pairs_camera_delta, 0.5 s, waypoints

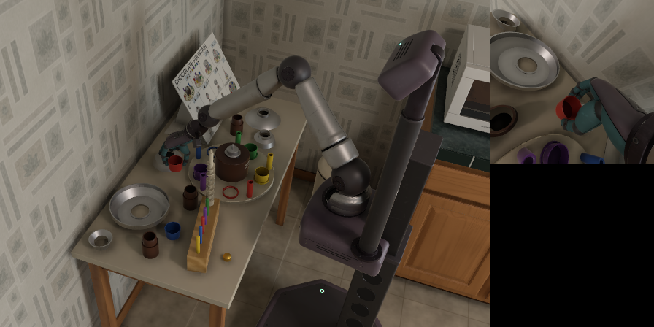R -250 -6 1903, -7 73 67, -100 -9 -1, 45, tips 15 16 124, 24 76 125, 6 76 125, -10 43 56, -22 42 51. Base. Camera 1398, 7 -74 -67

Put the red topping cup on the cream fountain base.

position x=+171 y=+11 z=-44 rotation rx=+1.6 ry=-24.7 rz=-23.1 grip=-15 thumb thumb_x=+1 thumb_y=+14 thumb_z=-2 index index_x=+0 index_y=-7 index_z=-1 middle middle_x=+0 middle_y=-7 middle_z=-1 ring ring_x=+0 ring_y=+0 ring_z=+0 little little_x=+0 little_y=+0 little_z=+0 | base forward=+0 left=+0 turn_left=+0.0
